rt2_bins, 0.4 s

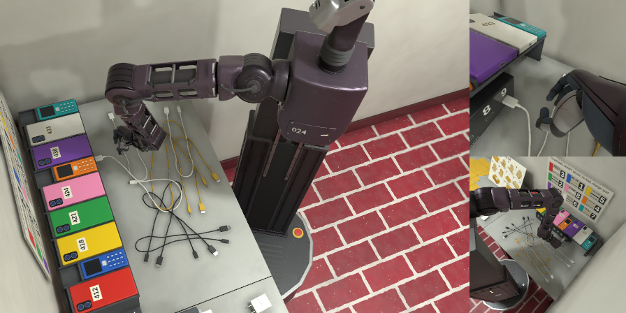R 18 -529 57, 21 -37 -91, -87 -50 0, 6, tips 15 26 91, 15 53 92, 6 37 62, -8 34 55, -18 32 50. Base. Camera 863 -229 1450, -53 4 -84, -12 99 12

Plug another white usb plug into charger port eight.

0 126 130 131 128 128 128 236 128 128 128 128 128 128 128 128 128 128 128 128 128 128 128 128 128 128
